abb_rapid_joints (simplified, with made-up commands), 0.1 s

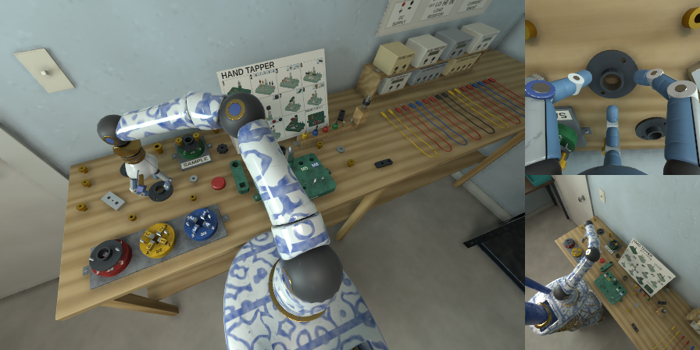R joints 2 63 66 80 -58 74 12, 515 308 44, 1 0 -100, 55 84 0, 59, tips 0 -38 147, 33 19 147, -32 19 147. Torso joints 522. Base. Head -22 55. Camera 7 124 675, 53 -21 -82, -37 -93 0
MoveAbsJ [1.5,62.6,66.5,80.2,-58.2,74.2,11.7], v10, fine, tool0;
g_MoveTo 59.2;
Set_thumb [0.0,-37.6,146.5];
Set_index [33.1,19.1,146.6];
Set_middle [-32.1,18.5,146.9];
Set_torso [521.9];
Set_base [0.0,0.0,0.0];
Set_head [-21.9,55.0];

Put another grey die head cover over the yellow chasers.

MoveAbsJ [1.6,63.4,65.4,81.2,-59.0,72.4,11.9], v100, fine, tool0;
g_MoveTo 59.6;
Set_thumb [0.0,-37.7,146.5];
Set_index [33.0,18.9,146.5];
Set_middle [-32.2,18.5,146.9];
Set_base [0.2,0.0,0.0];
